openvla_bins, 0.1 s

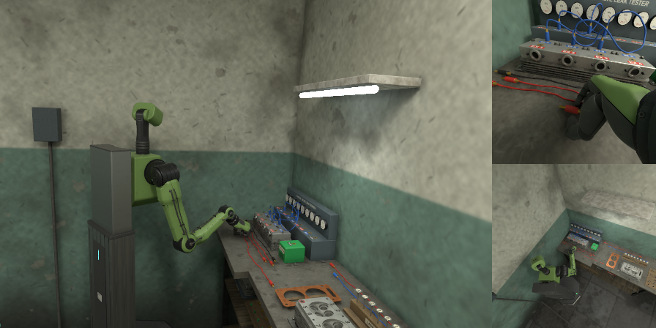R -21 413 1849, -9 81 58, 99 3 11, 14, tips 17 26 107, 17 68 108, 7 43 74, -10 40 66. Base. Camera 1513, 5 -99 -16

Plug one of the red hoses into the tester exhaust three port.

125 128 128 128 126 128 38 128 128 128 128 128 128 128 128 128 128 128 128 128 128 128
